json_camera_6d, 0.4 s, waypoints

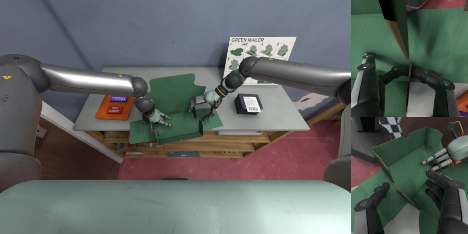R 117 -22 658, -60 61 52, -79 -54 -28, 79, tips 0 -53 145, 23 44 147, 0 43 147, -23 43 147. L -118 38 726, 6 42 90, -99 13 0, 0, tips 0 10 127, 23 -84 143, 0 -5 132, -23 -82 144. Base. Head 0 57. Camera 1465, 0 -54 -84
{"right": {"position": [0.117, -0.022, 0.658], "rotation": [-0.110, 0.578, -0.808, -0.789, -0.545, -0.283], "gripper": 0.079, "thumb": [0.000, -0.053, 0.145], "index": [0.023, 0.044, 0.147], "middle": [0.000, 0.043, 0.147], "ring": [-0.023, 0.043, 0.147]}, "left": {"position": [-0.118, 0.038, 0.726], "rotation": [0.113, 0.897, -0.427, -0.992, 0.127, 0.003], "gripper": 0.000, "thumb": [0.000, 0.010, 0.127], "index": [0.023, -0.084, 0.143], "middle": [0.000, -0.005, 0.132], "ring": [-0.023, -0.082, 0.144]}, "base": [0.000, 0.000, 0.000], "head": [0.000, 0.994]}

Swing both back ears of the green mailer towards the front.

{"right": {"position": [0.125, -0.012, 0.643], "rotation": [-0.145, 0.341, -0.929, -0.639, -0.749, -0.175], "gripper": 0.061, "thumb": [0.000, -0.042, 0.145], "index": [0.023, 0.038, 0.147], "middle": [0.000, 0.038, 0.147], "ring": [-0.023, 0.038, 0.147]}, "left": {"position": [-0.118, 0.039, 0.726], "rotation": [0.113, 0.898, -0.426, -0.992, 0.125, 0.002], "gripper": 0.000, "thumb": [0.000, -0.006, 0.113], "index": [0.023, -0.089, 0.140], "middle": [0.000, 0.020, 0.113], "ring": [-0.023, -0.081, 0.144]}, "base": [0.000, 0.000, 0.000], "head": [0.000, 0.994]}
